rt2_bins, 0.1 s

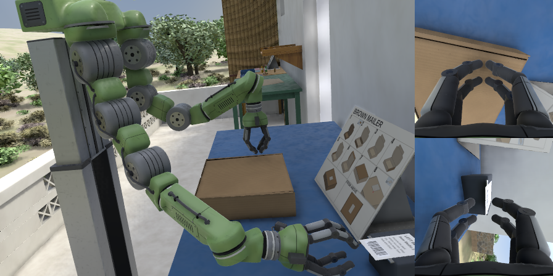R 669 -474 80, 97 15 -21, 21 3 98, 30, tips 18 -23 147, 18 23 146, -18 23 147, -18 -22 147. L 502 151 121, 0 0 -100, 98 18 0, 4, tips 18 10 147, 18 -10 146, -18 -10 147, -18 10 146. Base. Camera 500 -1163 544, -14 95 -26, 99 11 -12

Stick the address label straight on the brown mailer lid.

0 128 128 128 128 128 128 195 128 128 128 128 128 128 128 128 128 128 128 128 128 128 128 128 128 128 247 128 128 128 128 128 128 128 128 128 128 128 128 128 128 128
